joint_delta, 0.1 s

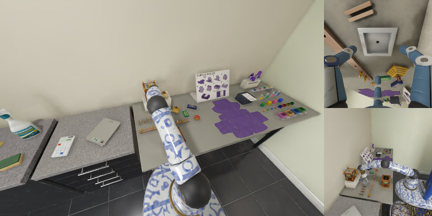R joints -12 62 -24 61 7 64 42, 645 -61 54, -9 -26 -96, 70 -70 13, 109, tips 0 -62 147, 54 32 146, -54 31 147. Torso joints 582. Base. Camera 19 129 760, 68 -19 -70, -27 -96 0

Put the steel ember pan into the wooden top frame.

R498508501512501476504497t500504499i497498500m500500500
